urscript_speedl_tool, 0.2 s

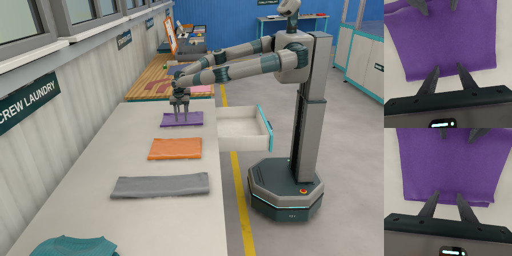R -117 791 1840, 0 100 0, -100 0 5, 52. L -125 792 1690, 0 100 0, 100 0 -5, 53. Base. Camera 1632, -3 46 89, 100 6 0

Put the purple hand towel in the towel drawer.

speedl(in_tool([0.004, 0.000, 0.041, 0.01, 0.00, -0.02]), a=5) # right
rq_move(152) # right
speedl(in_tool([-0.001, -0.001, 0.042, 0.00, 0.00, 0.00]), a=5) # left
rq_move(150) # left
set_base([0.000, 0.000, 0.00])
